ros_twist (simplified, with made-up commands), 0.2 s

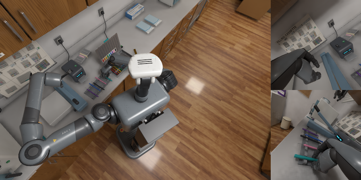R 546 31 22, -9 18 -98, -4 98 18, 1, tips 16 32 124, 24 56 125, 6 44 71, -13 40 63. L 458 368 313, 0 0 -100, -90 -43 0, 5, tips 16 -31 123, 25 -61 125, 6 -44 75, -13 -40 67. Base. Camera -150 187 1121, 36 -26 -90, -52 -85 4

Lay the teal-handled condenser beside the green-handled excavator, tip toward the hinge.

right_twist: {linear: {x: -0.002, y: 0.000, z: 0.005}, angular: {x: 0.00, y: 0.00, z: 0.00}}
right_gripper: {position: 0.000}
right_thumb: {thumb_x: 0.000, thumb_y: 0.000, thumb_z: 0.000}
right_index: {index_x: 0.000, index_y: 0.000, index_z: 0.000}
right_middle: {middle_x: 0.000, middle_y: 0.000, middle_z: -0.011}
right_ring: {ring_x: 0.000, ring_y: 0.000, ring_z: -0.011}
left_twist: {linear: {x: 0.000, y: 0.000, z: 0.000}, angular: {x: 0.00, y: 0.00, z: 0.00}}
left_gripper: {position: 0.005}
left_thumb: {thumb_x: 0.000, thumb_y: 0.000, thumb_z: 0.000}
left_index: {index_x: 0.000, index_y: 0.000, index_z: 0.000}
left_middle: {middle_x: 0.000, middle_y: 0.000, middle_z: 0.000}
left_ring: {ring_x: 0.000, ring_y: 0.000, ring_z: 0.000}
cmd_vel: {linear: {x: 0.000, y: 0.000}, angular: {z: 0.00}}
